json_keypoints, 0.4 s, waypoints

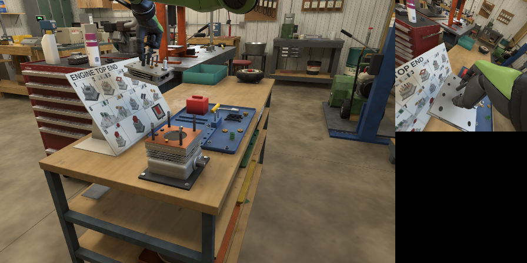R 496 -690 1132, 19 -7 -98, -32 -95 1, 24, tips 15 20 124, 15 73 125, 6 45 63, -10 42 56. Base. Camera 334 155 1240, -1 -91 -42, -100 1 -1
{"arm": {"points": [474.1, -680.7, 1249.8, 503.3, -668.8, 1132.0, 489.4, -710.7, 1132.5], "thumb": [14.7, 19.9, 124.3], "index": [15.2, 73.2, 125.0], "middle": [6.3, 45.0, 63.1], "ring": [-9.9, 42.2, 56.0]}, "base": [0.0, 0.0, 0.000]}

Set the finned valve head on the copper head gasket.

{"arm": {"points": [432.2, -534.7, 1203.0, 450.4, -530.7, 1083.6, 440.0, -557.5, 1084.6], "thumb": [19.1, 56.5, 111.2], "index": [20.4, 38.6, 111.9], "middle": [6.2, 44.9, 63.1], "ring": [-9.9, 41.4, 56.4]}, "base": [-0.1, 0.0, 0.001]}
